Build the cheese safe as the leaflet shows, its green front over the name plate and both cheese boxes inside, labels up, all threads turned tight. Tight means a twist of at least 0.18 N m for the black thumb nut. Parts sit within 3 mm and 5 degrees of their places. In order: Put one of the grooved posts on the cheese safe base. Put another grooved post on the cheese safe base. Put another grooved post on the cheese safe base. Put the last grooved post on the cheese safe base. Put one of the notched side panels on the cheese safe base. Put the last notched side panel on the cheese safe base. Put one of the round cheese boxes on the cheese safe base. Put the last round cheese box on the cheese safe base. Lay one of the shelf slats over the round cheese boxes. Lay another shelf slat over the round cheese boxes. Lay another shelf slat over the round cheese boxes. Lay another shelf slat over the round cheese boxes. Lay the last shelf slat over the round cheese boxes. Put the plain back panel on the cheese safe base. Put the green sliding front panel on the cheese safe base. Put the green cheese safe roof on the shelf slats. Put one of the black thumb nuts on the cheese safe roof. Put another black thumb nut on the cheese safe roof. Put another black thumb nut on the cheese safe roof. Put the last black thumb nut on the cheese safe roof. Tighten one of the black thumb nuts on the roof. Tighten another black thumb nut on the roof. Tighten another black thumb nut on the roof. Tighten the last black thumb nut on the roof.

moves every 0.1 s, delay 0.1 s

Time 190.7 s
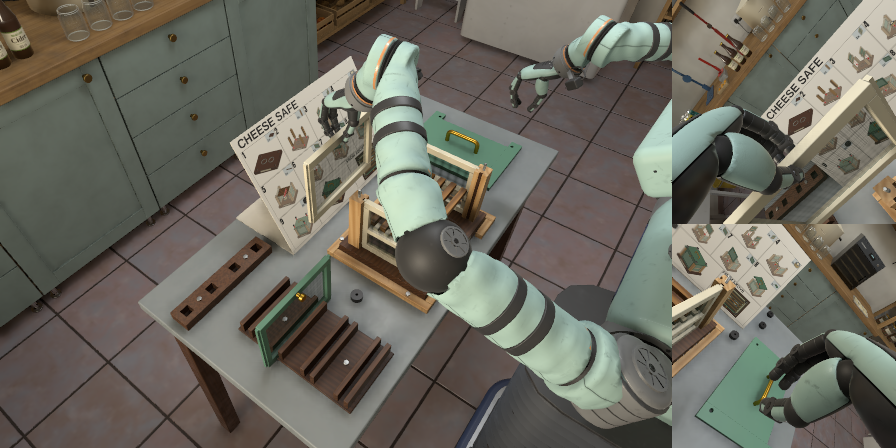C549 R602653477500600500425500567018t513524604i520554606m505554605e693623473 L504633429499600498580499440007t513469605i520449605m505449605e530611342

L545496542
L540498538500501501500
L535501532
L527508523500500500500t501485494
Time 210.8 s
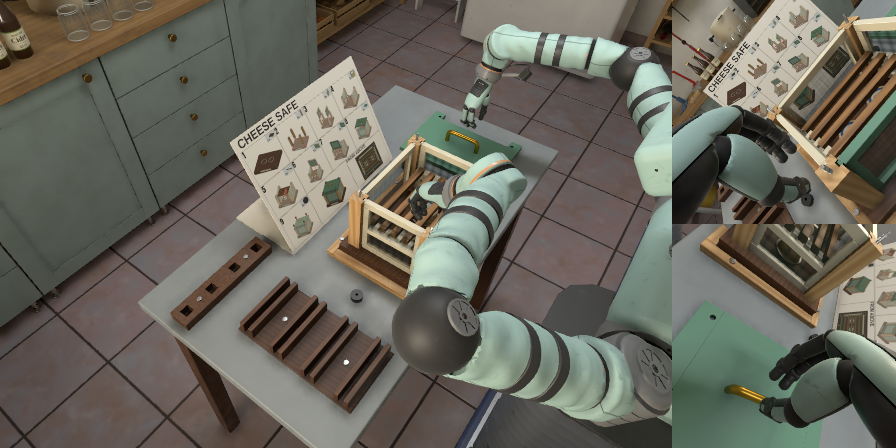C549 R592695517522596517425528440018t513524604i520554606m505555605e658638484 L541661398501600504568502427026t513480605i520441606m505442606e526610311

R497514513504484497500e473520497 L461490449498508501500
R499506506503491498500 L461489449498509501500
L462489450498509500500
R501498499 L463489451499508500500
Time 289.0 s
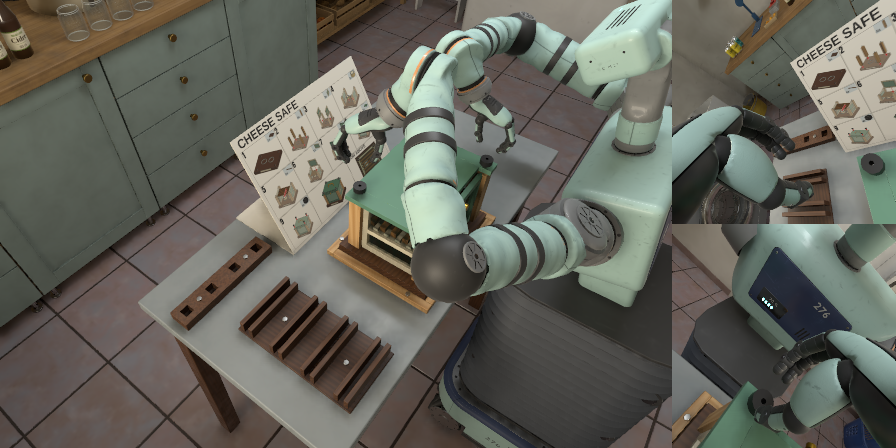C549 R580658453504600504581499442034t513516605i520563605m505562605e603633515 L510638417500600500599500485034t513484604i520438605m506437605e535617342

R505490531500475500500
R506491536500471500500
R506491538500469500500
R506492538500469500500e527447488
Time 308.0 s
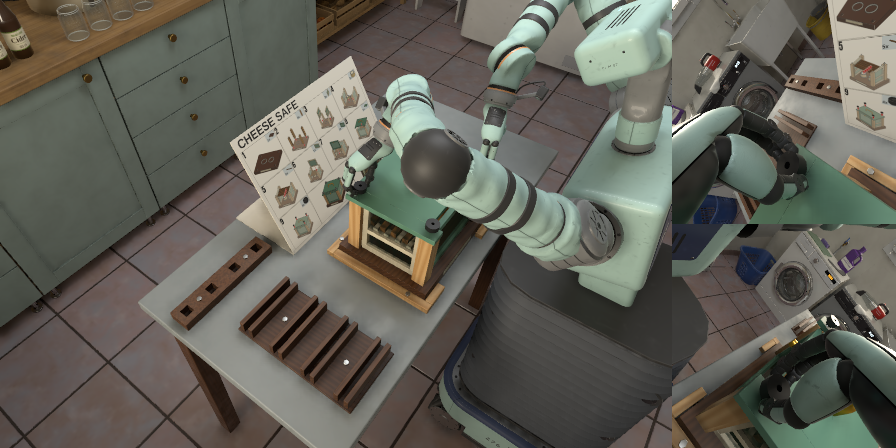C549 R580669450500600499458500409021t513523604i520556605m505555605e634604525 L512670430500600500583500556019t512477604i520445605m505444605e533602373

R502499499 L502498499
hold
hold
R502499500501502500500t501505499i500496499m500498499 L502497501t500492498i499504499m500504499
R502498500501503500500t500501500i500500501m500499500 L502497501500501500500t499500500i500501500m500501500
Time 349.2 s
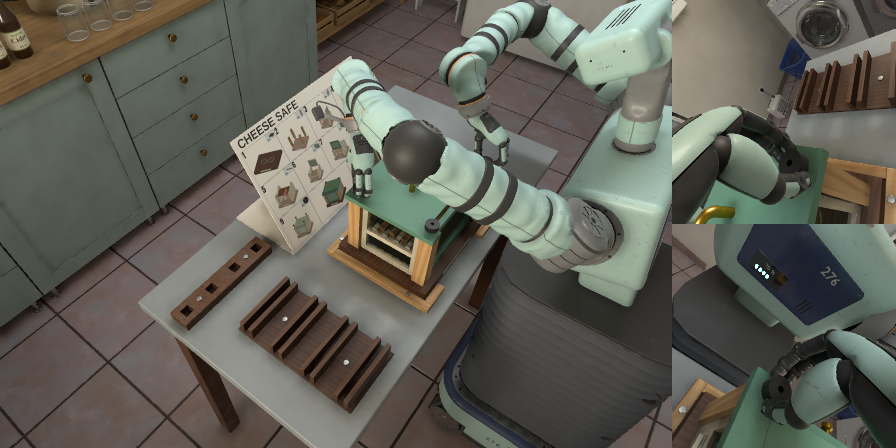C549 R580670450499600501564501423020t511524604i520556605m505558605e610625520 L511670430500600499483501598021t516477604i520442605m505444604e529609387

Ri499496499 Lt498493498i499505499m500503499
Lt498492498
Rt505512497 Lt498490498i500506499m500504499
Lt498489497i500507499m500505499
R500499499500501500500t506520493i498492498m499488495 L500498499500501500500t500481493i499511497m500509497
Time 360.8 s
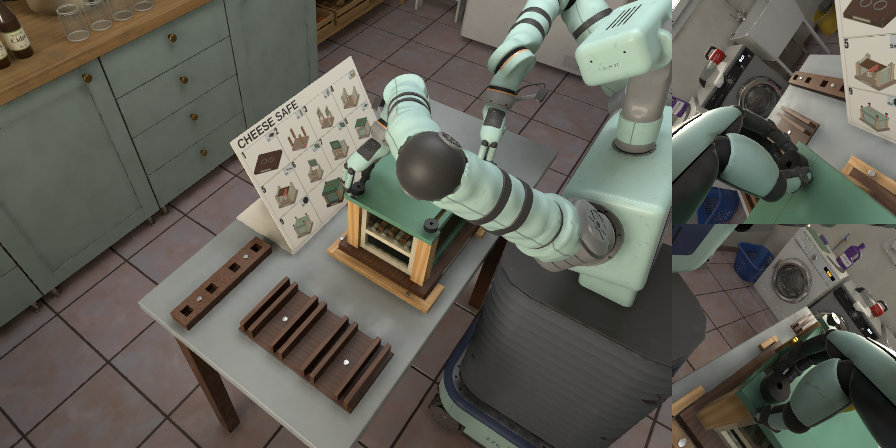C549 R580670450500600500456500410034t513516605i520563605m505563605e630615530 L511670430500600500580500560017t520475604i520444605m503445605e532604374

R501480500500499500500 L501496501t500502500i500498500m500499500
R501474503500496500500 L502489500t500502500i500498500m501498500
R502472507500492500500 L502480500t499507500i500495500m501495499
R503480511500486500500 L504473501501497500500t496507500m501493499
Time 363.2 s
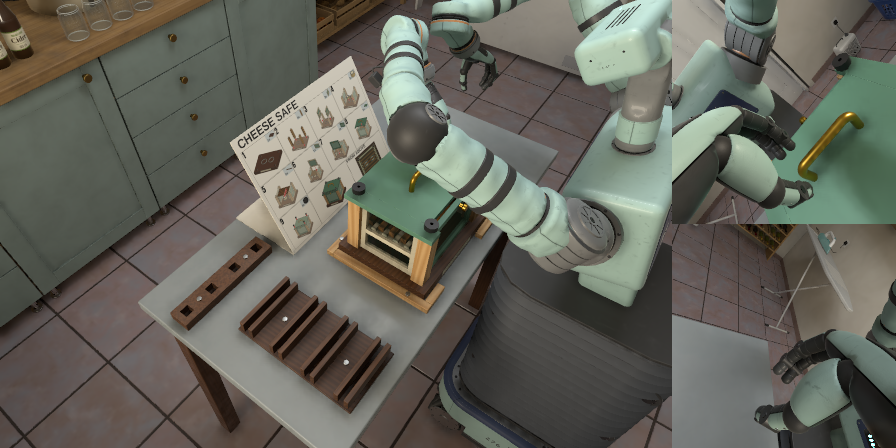C549 R581659505500600498595500530034t513516605i520563605m506563605e626602518 L547655449500600500429500570034t513484605i520438605m506437605e531609396

R502499527502468500500
R502500527502467500500
R502500527501467501500
R502499528501467501500
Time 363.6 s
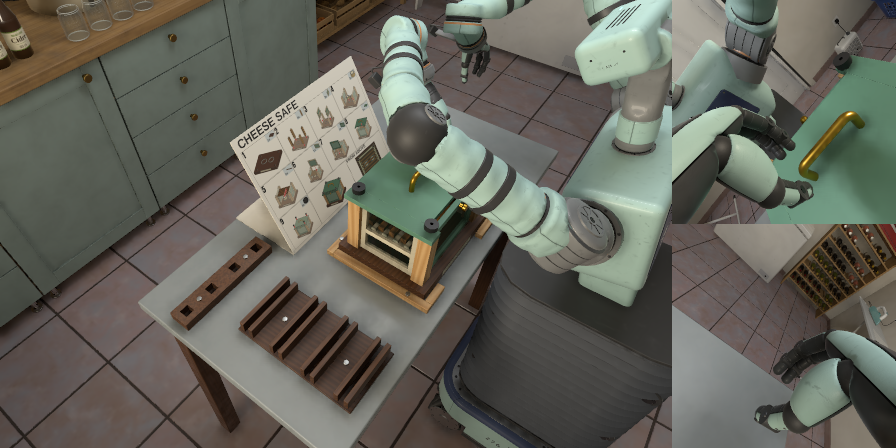C549 R582660517501600499570500571034t513516605i520563605m506563605e633598518 L547655449500600500429500570034t513484605i520438605m506437605e531609396

R502499527501468501500
R503499526501468501500
R503500526501468500500
R502500525501469500500
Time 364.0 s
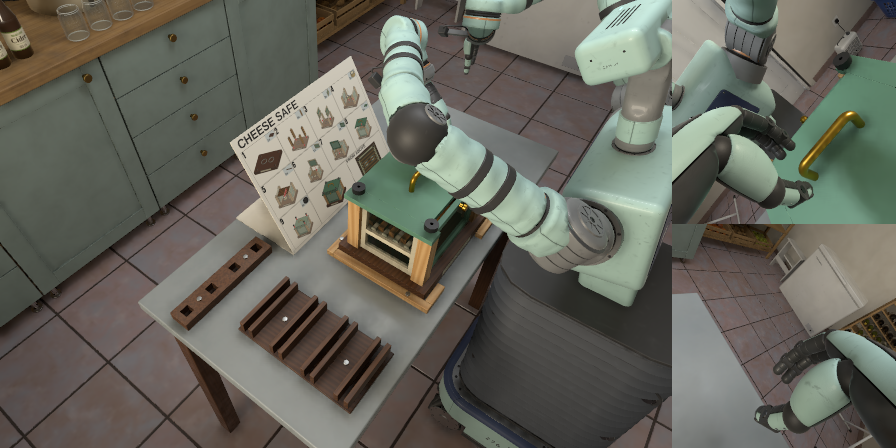C549 R582660529500600499528501596034t513516605i520563605m506563605e645598524 L547655449500600500429500570034t513484605i520438605m506437605e531609396

R502500523501471501500
R502499519500477501500
R501499514500483501500
R501499507501491500500 L501499499
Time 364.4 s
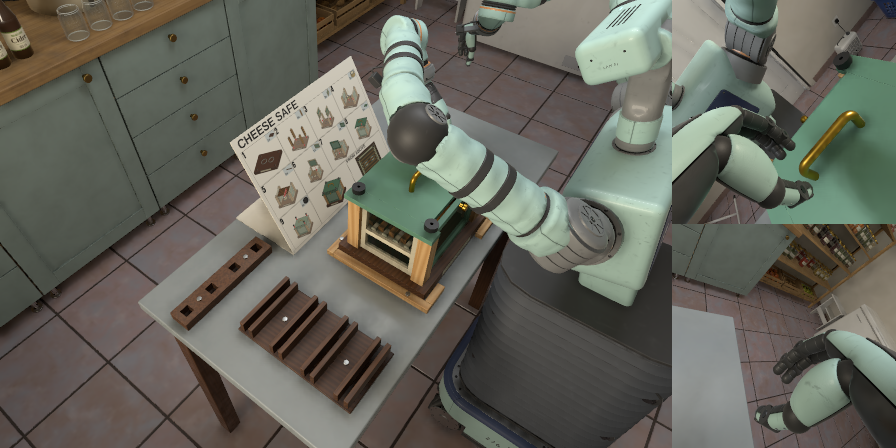C549 R583660539500600500489500599034t513516605i520563605m506563605e657602530 L547655450500600500429500570034t513484605i520438605m506437605e531609396

R501498501501497500500
hold
hold
hold
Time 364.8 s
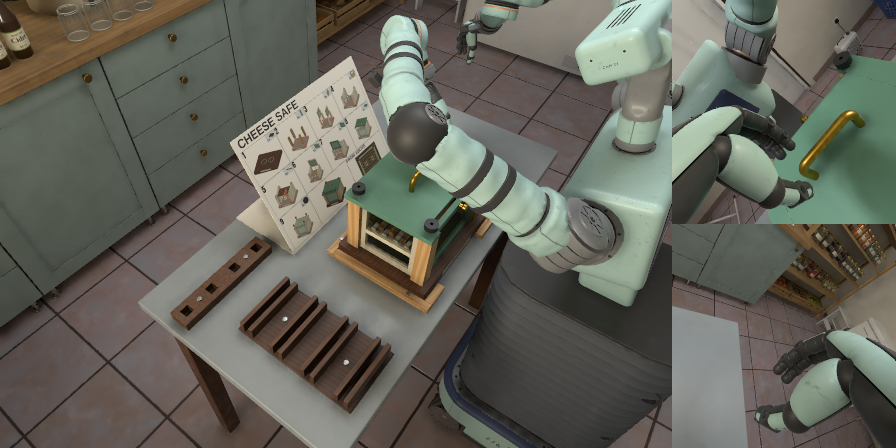C549 R583661540500600500483500599034t513516605i520563605m506563605e660603531 L547655450500600500429500570034t513484605i520438605m506437605e531609396

hold
R500498499
R500498498
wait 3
B500503500
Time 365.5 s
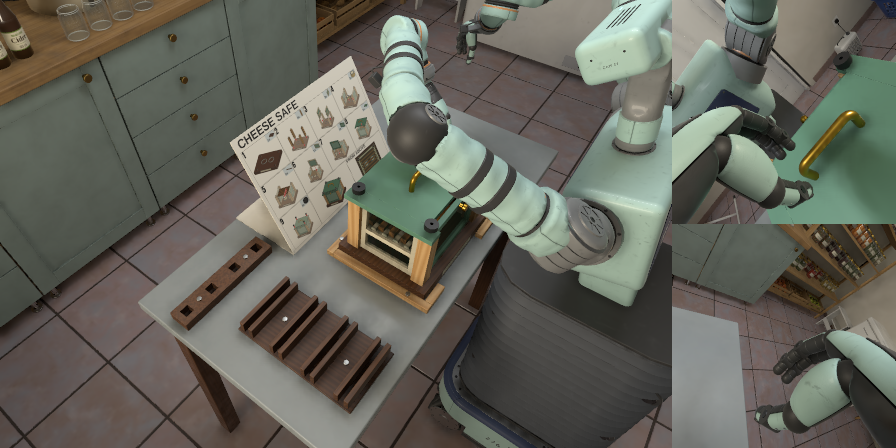C549 R583660540500600500484500599034t513516605i520563605m506563605e660603531 L547655450500600500429500570034t513484605i520438605m506437605e531609396

B499511500
B497522500
B495533500
B494543500
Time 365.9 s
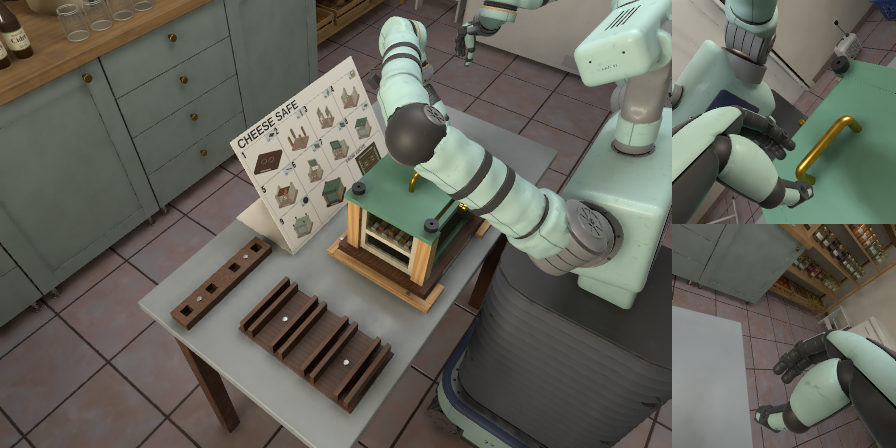C549 R581661537500600500484500599034t513516605i520563605m506563605e657603527 L545655447500600500429500570034t513484605i520438605m506437605e528609392

B493552499
R500498498500500500500 B493558499
B492562500
B492564500
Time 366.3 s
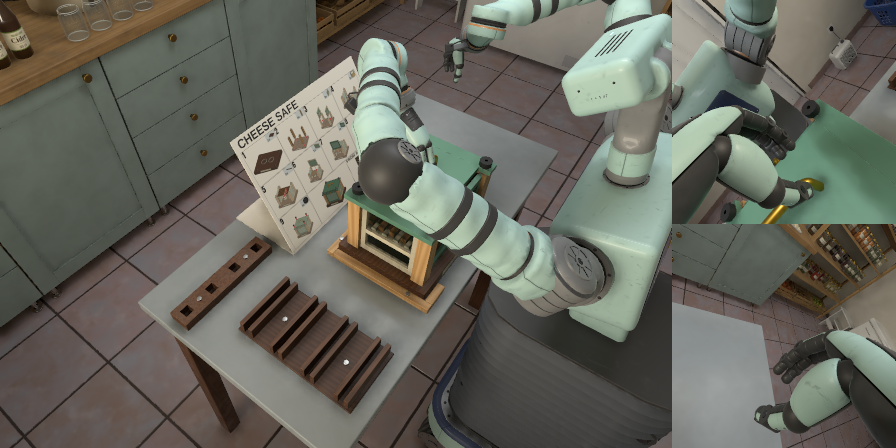C549 R570660516500600500484500599034t513516605i520563605m506563605e646603508 L534655426500600500429500571034t513484605i520438605m506437605e517609373

B492563499
B492560500
B492556500
B493549500
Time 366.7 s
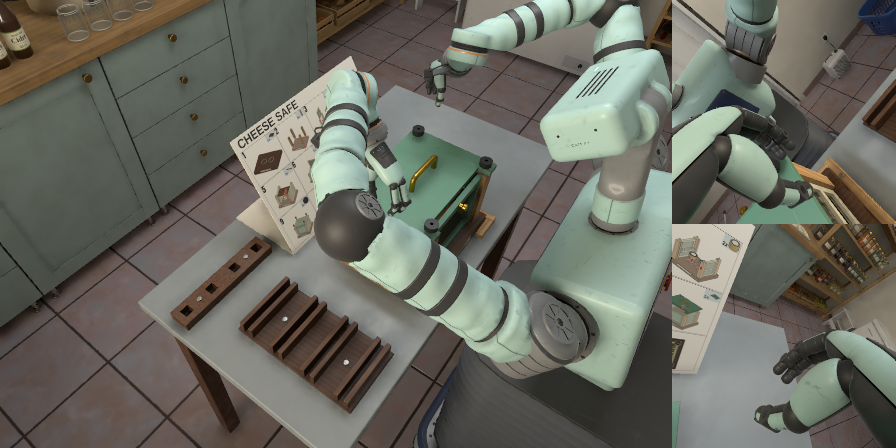C549 R556660492500600500484500599034t513516605i520563605m506563605e633603484 L519655402500600500429500571034t513484605i520438605m506437605e504609349

B495540500
B496530500
B498518499
hold
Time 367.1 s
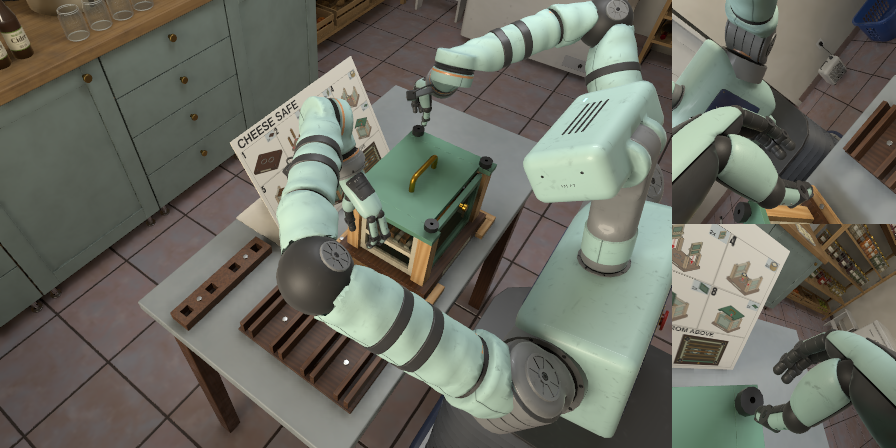C549 R546660476500600501484499599034t513516605i520563605m506563605e624603468 L510655386501600501429500571034t513484605i520438605m506437605e495609333

hold
hold
hold
hold
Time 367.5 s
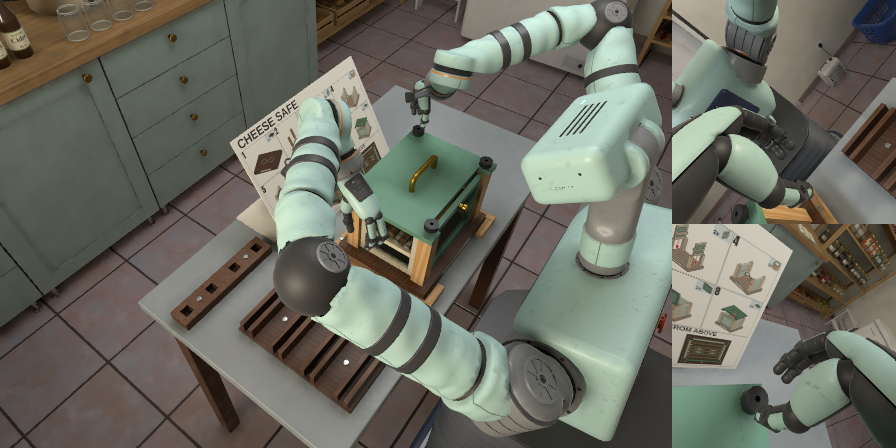C549 R546661476500600500484500599034t513516605i520563605m506563605e623603467 L510655386500600500429500571034t513484605i520438605m506437605e494609332

hold
hold
hold
L503499499500499500500
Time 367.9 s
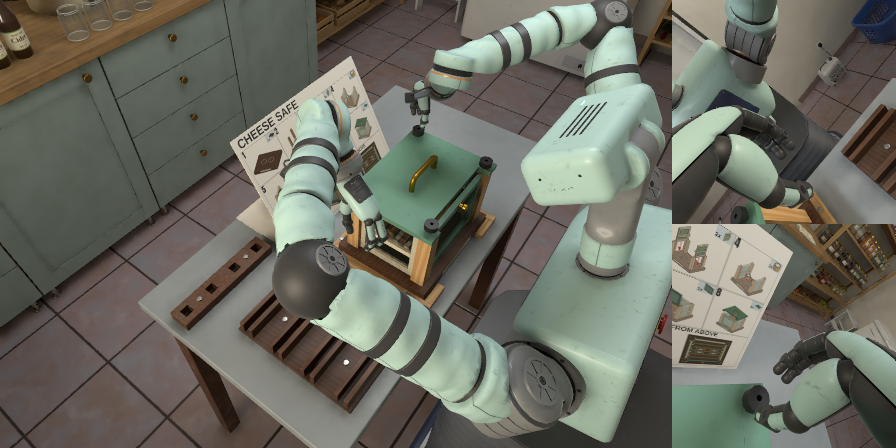C549 R546660475500600500484500599034t513516605i520563605m506563605e623603467 L510655385500600500429500571034t513484605i520438605m506437605e494609332

R501503499 L509499492500495500500
R501507498 L516499484500491500500
R501504497 L524500477500485500500
L532501473500479500500
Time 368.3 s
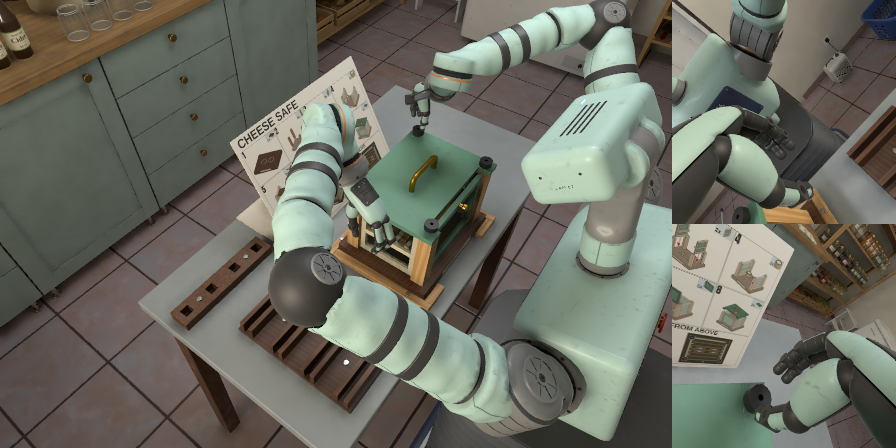C549 R546662476500600500484500599034t513516605i520563605m506563605e623604467 L513655383500600500424500565034t513484605i520438605m506437605e492610328

L537502473500474500500
R501499499 L538502476500471499500e497503465
L537501483500470498500
L534501490500469499500
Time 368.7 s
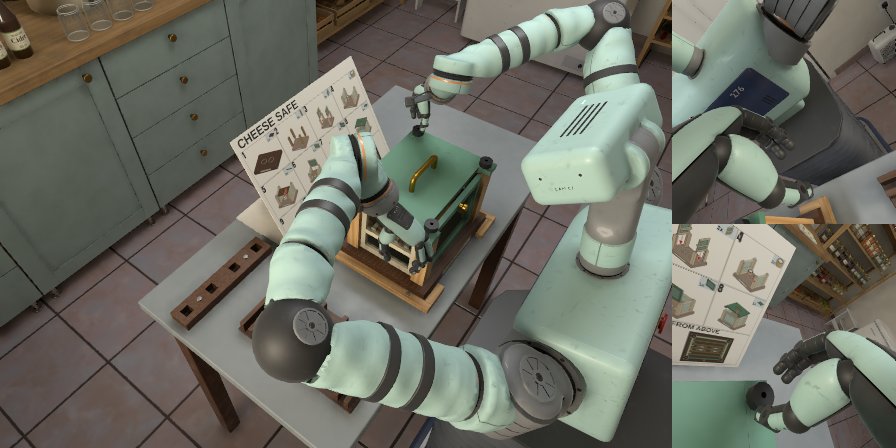C549 R546663475500600500484500599034t513516605i520563605m506563605e623604467 L528656372499600501406498534034t513484605i520438605m506437605e489613313

L529502498500469499500
L525502506500469499500
L520502516500468499500
L516502524501468499500e506490504
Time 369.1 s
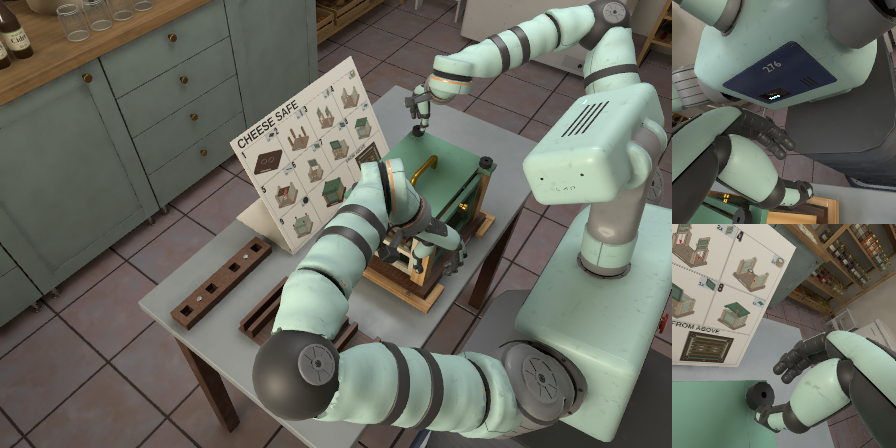C549 R546663475500600500484500599034t513516605i520563605m506563605e623604467 L541658371498600500401498488034t513484605i520438605m506437605e491611304

L512501532501469499500e507486512
L509501539501469499500
L504502545501471500500
L501503546501474500500
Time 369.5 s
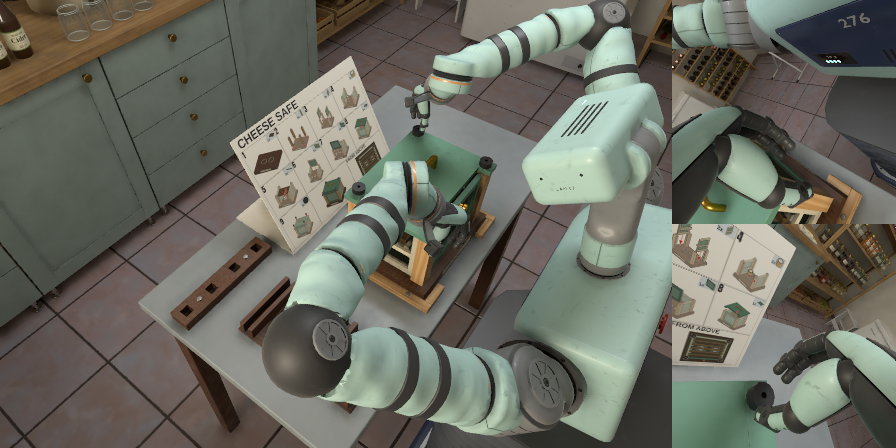C549 R546663475500600500484500599034t513516605i520563605m506563605e623604467 L546659382499600499414499449034t513484605i520438605m506437605e494605310

L499507540502478500500
R501498499 L498509531502484500500
L498506516501492501500
L499501504
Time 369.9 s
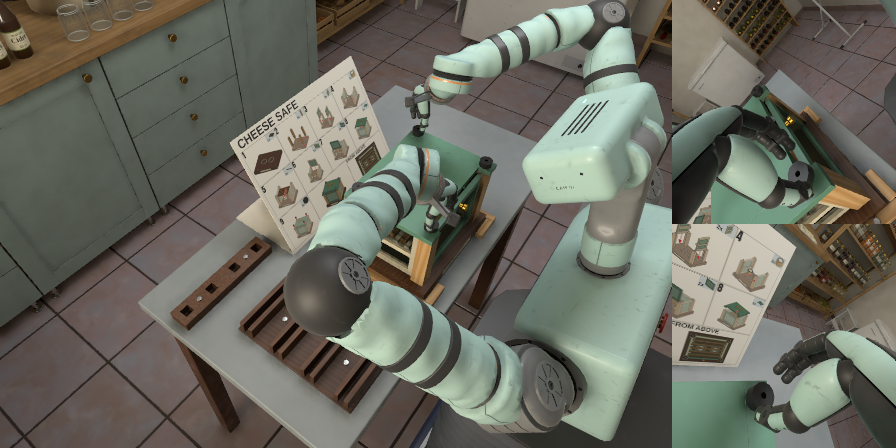C549 R546663475500600500484500599034t513516605i520563605m506563605e623604467 L546662402500600499440499420034t513484605i520438605m506437605e498599322

hold
L501499499501500500500
hold
hold
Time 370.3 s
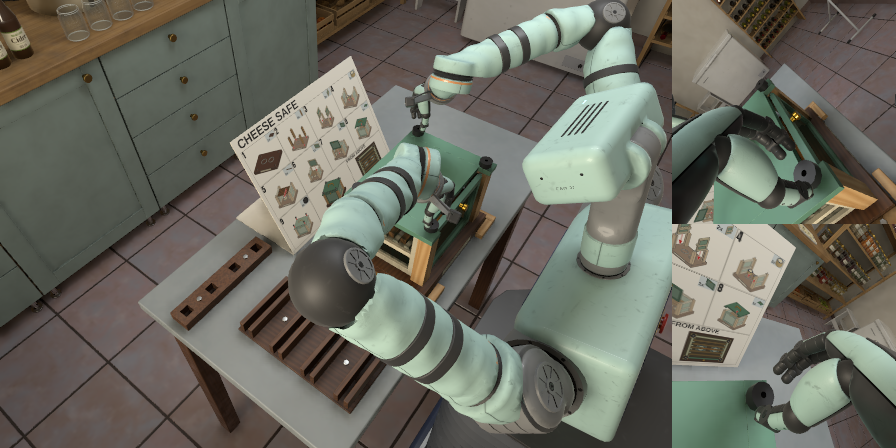C549 R546663475500600500484500599034t513516605i520563605m506563605e623604467 L545663404500600499441499419034t513484605i520438605m506437605e499599323

R501505499499501500500t500501500 L499505499
R501512499 L498510498
R500513499 L498512498
R500511499 L500511499
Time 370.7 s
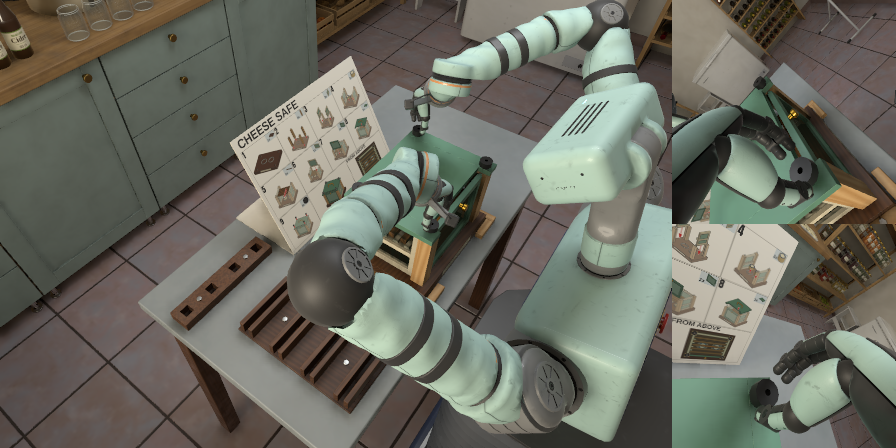C549 R547666475500600499485501599034t513516605i520563605m506563605e622605468 L545665404500600500441499419034t513484605i520438605m506437605e499599324

R501505499 L501506499501500500500
hold
hold
hold
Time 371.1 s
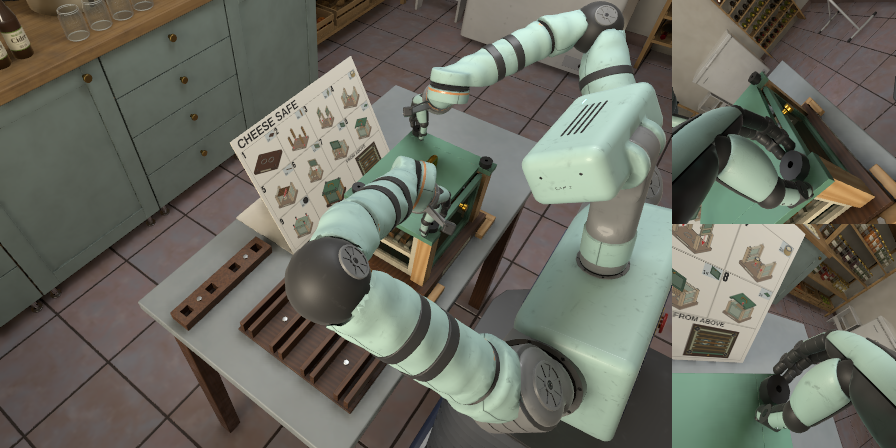C549 R546669475500600499485501599034t513517605i520563605m506563605e621606469 L545669404500600500441500419034t513484605i520438605m506437605e498600325

R500499499
hold
R500499499 L500499499
R500499499
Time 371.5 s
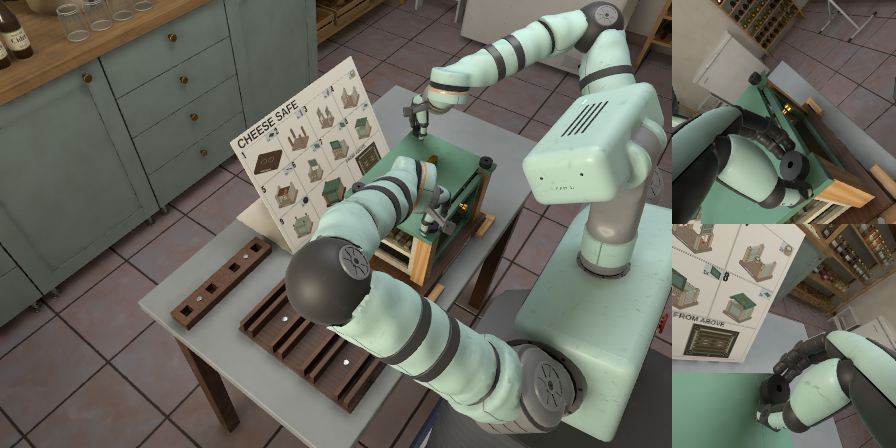C549 R546669475500600499485501599034t513517605i520563605m506563605e621606469 L545669404500600500441500419034t513484605i520438605m506437605e498600325

L500499498
hold
hold
hold
R501498498501501501500t500505500i500495500m500494500 L502499499499501500500t500494500i500506500m500505500
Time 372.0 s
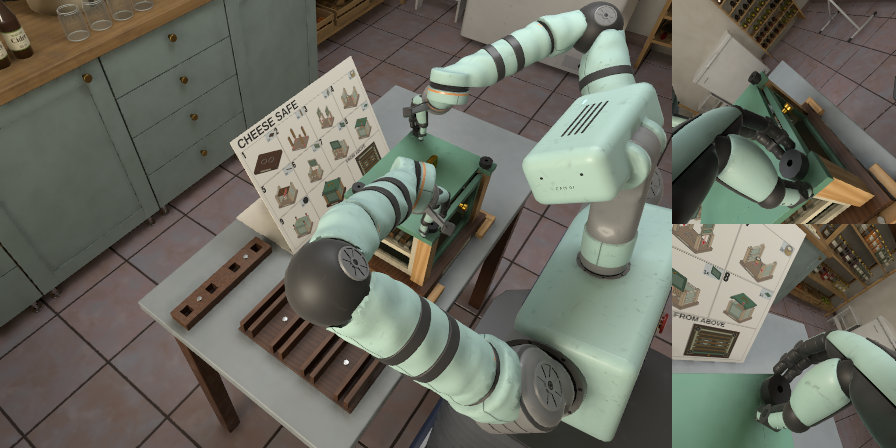C549 R546669475500600499485501599034t513517605i520563605m506563605e621606469 L544669404500600500441500419034t513484605i520438605m506437605e498600324

R501498498501502501500i500489500m500489500 L502499500499502500500i500511500m500511500
R501498499500503500500t500505500m500494500 L502499500500503500500t500494500i500506500
R501499499500503500500t500505500i500495500m500499500 L501499499500503500500t500494500i500504500m500505500
R501499498500502500500t500503499i500499499m499497499 L500499498500503500500t500496499i499503499m500500499
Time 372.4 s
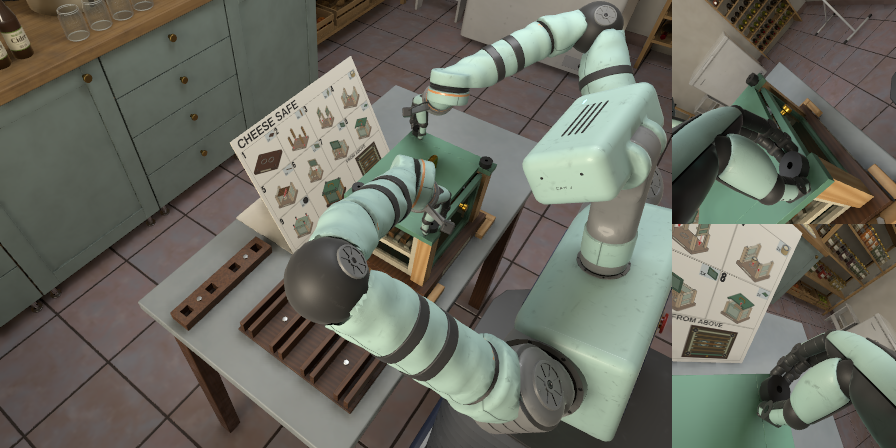C549 R546669475499600500488500599023t513520605i520556606m506556606e621606468 L545669404500600499439499421022t513480605i520444606m506445606e498601325

R501499498500506500500t501509498i499497499m499494498 L500500497500506500500t501490497i499506498m499503498
R500499499500524500500t501514496i499493498m499491497 L500500498500524500500t501485495i499509497m499506497
R500498499500543500500t501510497i499494498m500494497 L500499499500543500500t501484495m500508497
R499498499500551499500t501512497i499493498m500494498 L499499499500551499500i499509498
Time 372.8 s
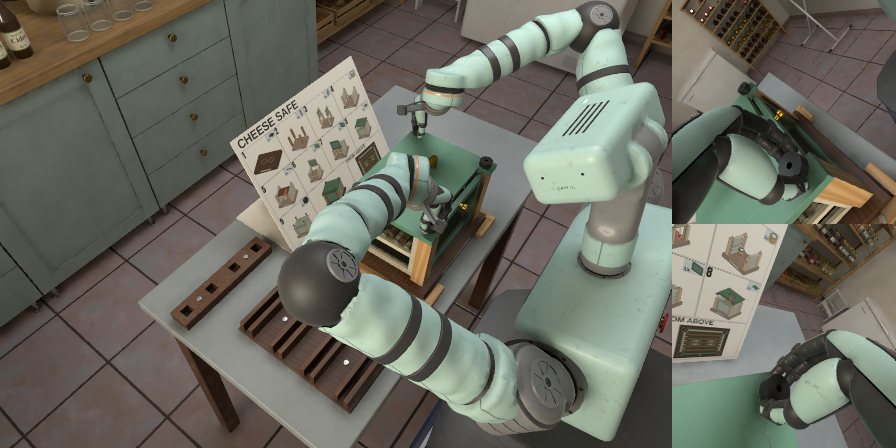C549 R547669475499600500505500600021t513522604i520556605m505555605e616605467 L545669404499600499426499433020t512478604i520445605m505445605e494606327

R499498499500553499500t502513496 L500499499500553499500
R500498499500553500500t503515496i499493498m500493498 L502499500500553499500
R501498499501553500500 L502499500500553500500i498510497
R501498499501553500500 L502499500500553500500
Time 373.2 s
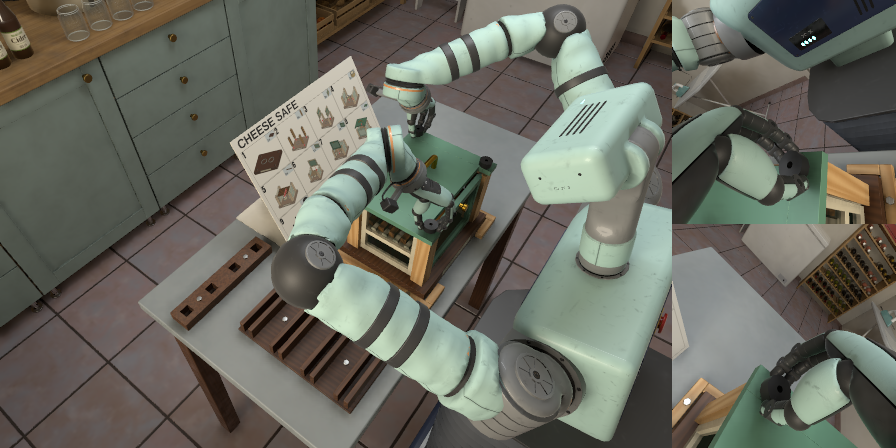C549 R546669475499600499575501566020t512522604i520555605m505555605e600605462 L544669404500600499400500506020t513477604i521445606m506445605e492618342

R500498499500552500500m500493497 L502499500500553500500
R500499499500552500500 L502499500501553501500
R501499499500553500500 L502499499501553501500
R501498500500553500500 L501499499500553501500e539478524
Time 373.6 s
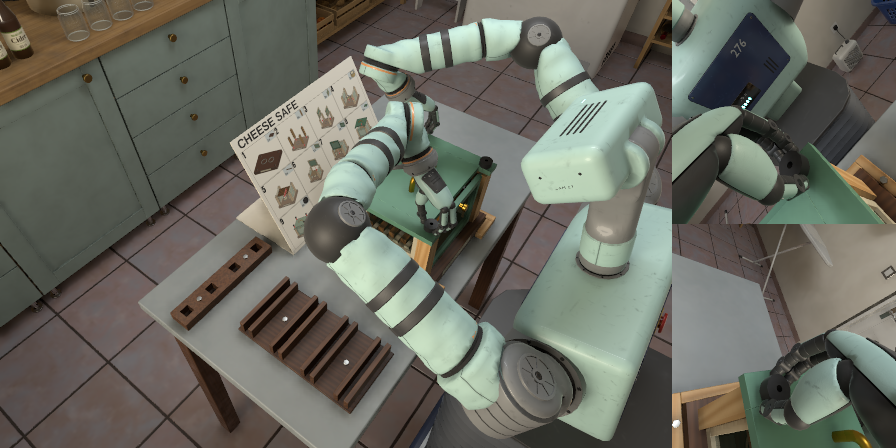C549 R546669475500600500600500493020t512523604i520555605m506555605e592610462 L545669404501600500435501576019t513477604i520445606m506445605e503617358

R501499500500553501500 L501499499500553502500
R502499500500552501500 L501499499501553502500
R502499500499552500500 L501499499501554501500
R502499499499553500500 L501499499501554501500
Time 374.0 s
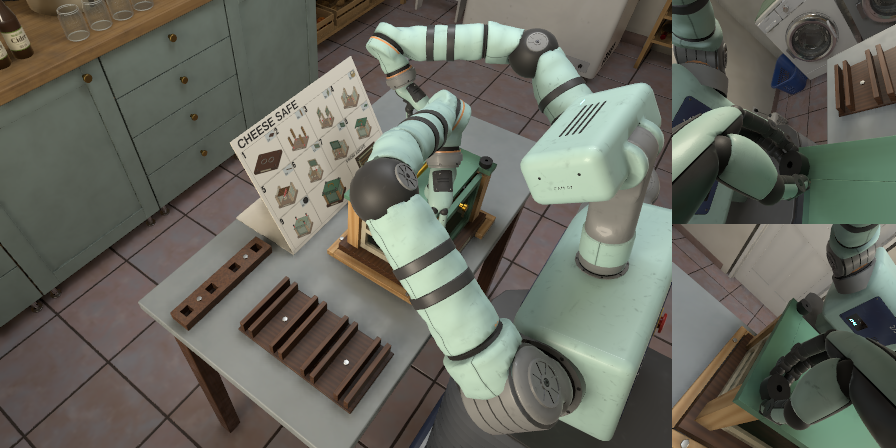C549 R546669476500600501564501423020t512523604i520555605m506555605e598620470 L545669404501600499509500600019t513477604i520445606m506445605e518607366

R502499499500554501500 L500499499501554501500
R502499500500554501500 L500499498501553501500
R502498500500553501500 L500499498501553501500
R501498499500553501500 L500499499501554501500
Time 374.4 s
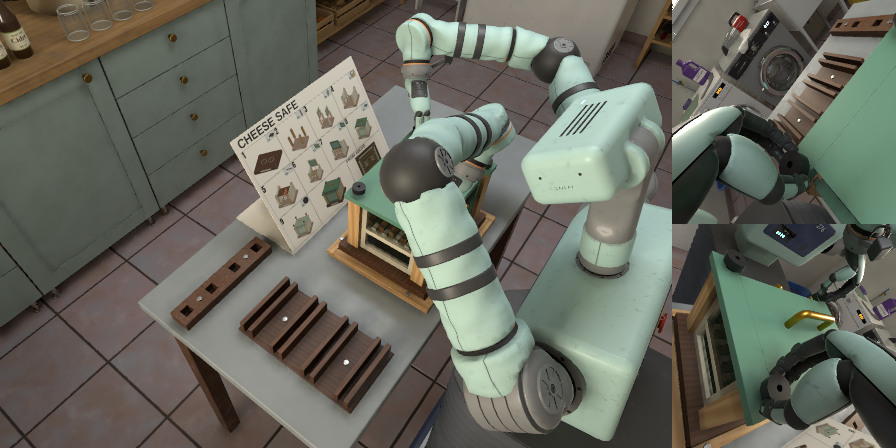C549 R546670476500600501489501401020t512523604i520555605m506555605e615629478 L545669404501600499578500562019t513477604i520445606m506445605e526598363

R501499498500554501500 L500499499501554500500
R501499498500554502500 L500499498501553500500
R501498499500550502500 L500499498501550500500
R501498499499531502500 L501499498501531500500
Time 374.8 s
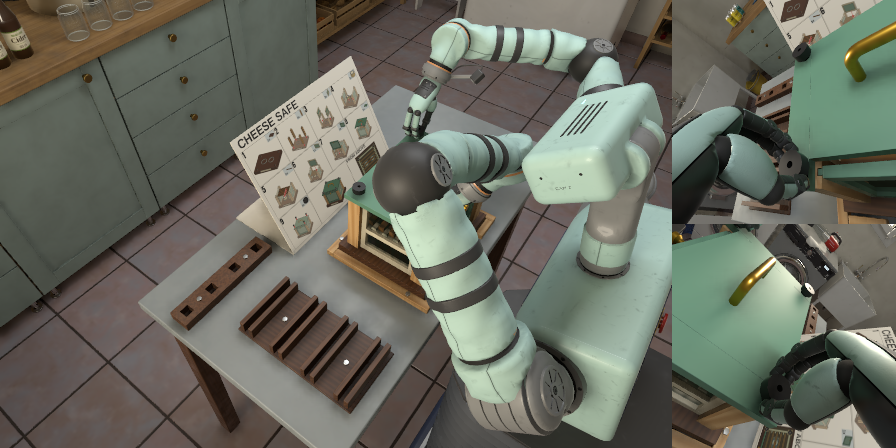C549 R547670476501600501420501439020t512523604i520555605m506555605e635629479 L545669404500600499599500486019t513477604i520445606m506445605e521593354

L501499498501511500500
R501498499t504514496i498492498
hold
hold
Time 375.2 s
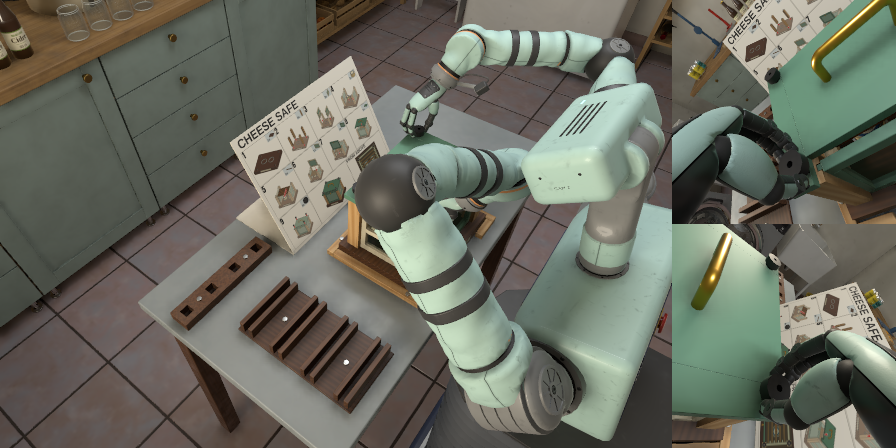C549 R547670476499600499407499463020t512523604i520555605m506555605e640629478 L545669404500600499592500460019t513477604i520445606m506445605e517593349

hold
R501498498
R502498497
hold
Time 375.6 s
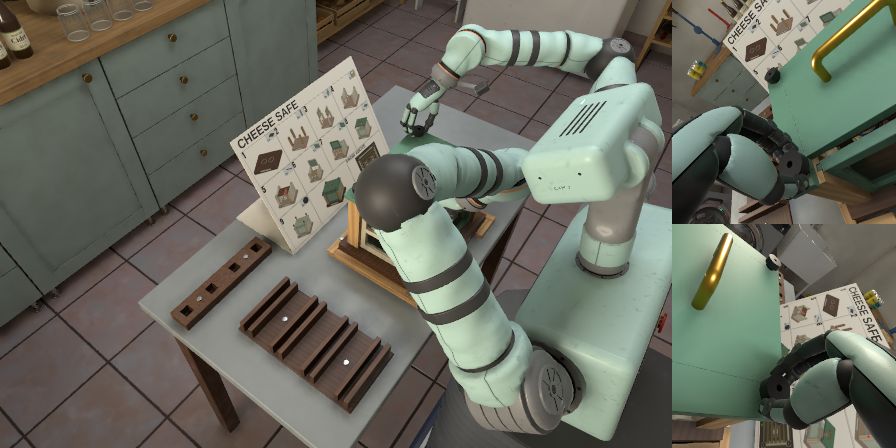C549 R547670476499600500407499463020t513523604i520555605m506555605e640629478 L545669404500600499592500460019t513477604i520445606m506445605e517593349

hold
R501497497501502499500t502511497i499493498m500495498 L501499498501502500500t500489497i499508498m499505498
R501497498501503499500t501504499i500498499m500498499 L501499498501503500500t500496499i500503499m500502499
Rt500499500i500501500m500501500 L501499498500503500500t500501500i500499500m500499500
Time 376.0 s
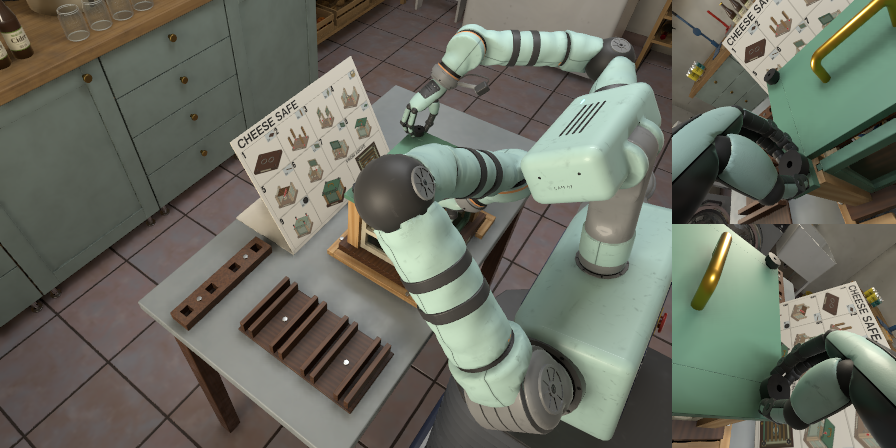C549 R547669476500600500406500465020t513522604i520556605m506555605e640628478 L545669404500600500591500458020t513477604i521444606m505445605e517593349

R501497498500499500500t500499500i500501500m500501500 L501499498500499500500t500501500i500499500
R501498498500479499500t500498500i500502500m500501500 L500499498500479500500t500502500i499499500m500498500
R500498498500457499500t501498500i500502500m500502500 L500499499500457500500t500503500i500498500m500498500
R500498499500448500500t500495500i500505500m500506499 L500499500500448500500t500506500i500494500m500495500
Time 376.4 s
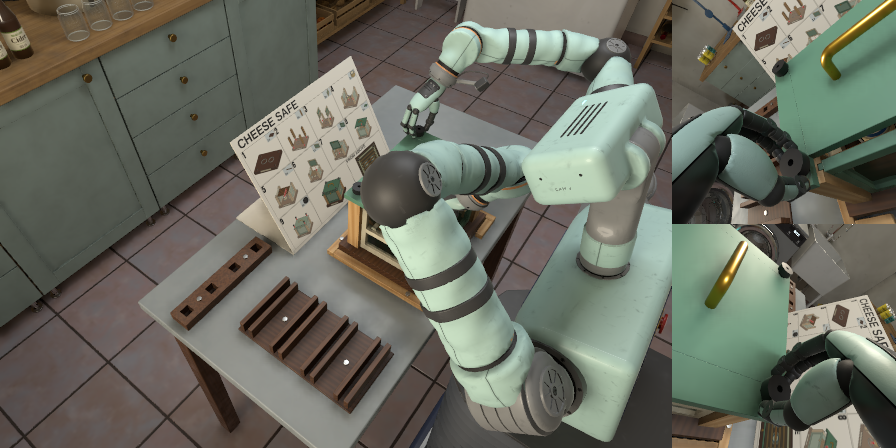C549 R547669475501600501416501445025t513521604i520558605m505558606e638629478 L545669403500600500598500478024t513479604i521442606m506443605e519593351

R500499500500446500500m500506499 L501499500500447500500i500494499
R499499499500446500500i500503500 L500499498500446501500t500503500i499497499
R498498497500446500500m500501500 L499499498500446501500m500498500
R499498497501446499500 L499498498500447500500e493520516
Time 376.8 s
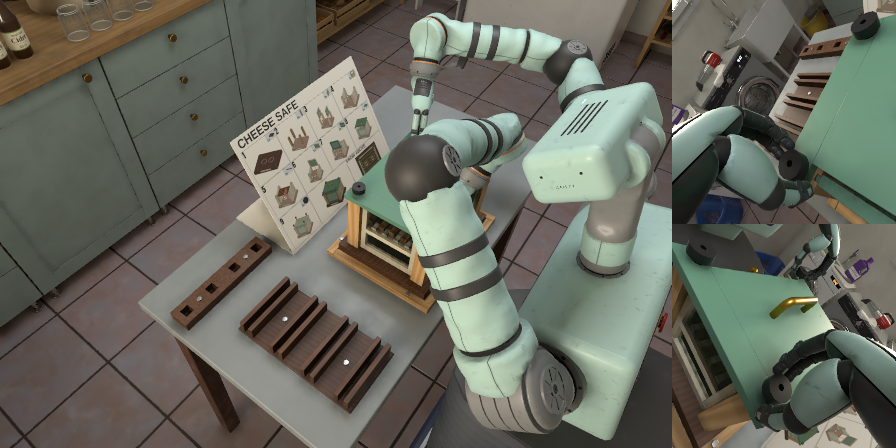C549 R547669476499600500483500402034t513516604i520562605m505564605e620630480 L545669404500600500582500557034t513484604i520437605m506438605e526596361

R499498497501446499500 L500499498500447500500
R499498497501446499500 L500500499500447500500
R500498498501446499500 L500499499500447500500
R501497498501446500500 L500499498500447500500
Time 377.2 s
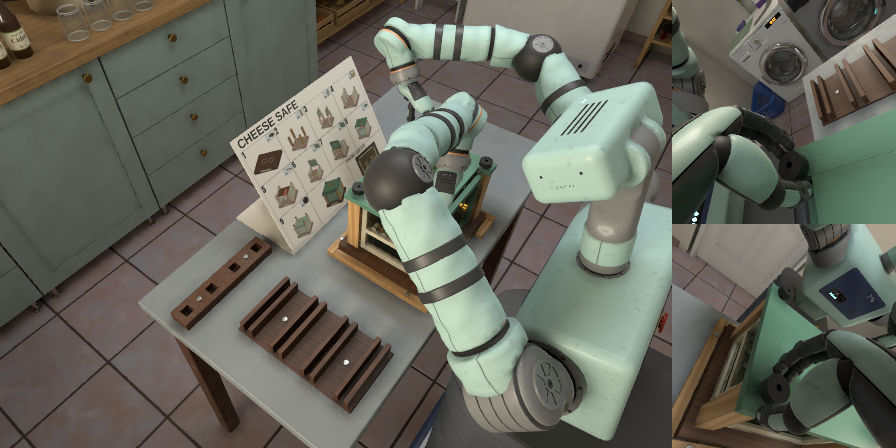C549 R546669475500600499560500420034t513516604i520563605m505563605e601624473 L545669404500600500514500599034t513484604i520437605m506437605e520605366

R501497498502446500500 L499499497500447500500
R501498499502445499500 L499499497501446500500
R502498499502445499500 L500499498501446500500
R502498499501446500500 L500499498500447500500
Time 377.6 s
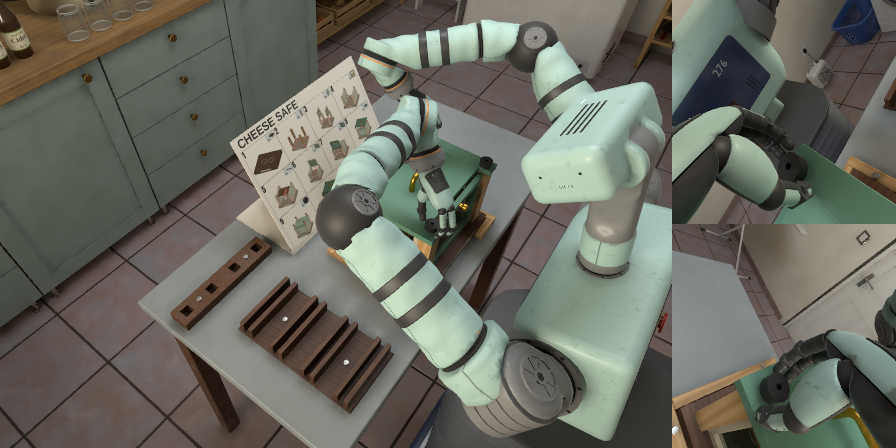C549 R546669475500600499599500490034t513516604i520563605m506563605e592612463 L545669404499600500437500577034t513484604i520437605m506437605e505616360

R502498499501446500500e503492498 L501499498501446500500e472508464
R502498499501446500500e518489501 L501499498501446500500
R501498498500446500500 L501498499501446499500
R501497498500446500500 L501497499502446500500
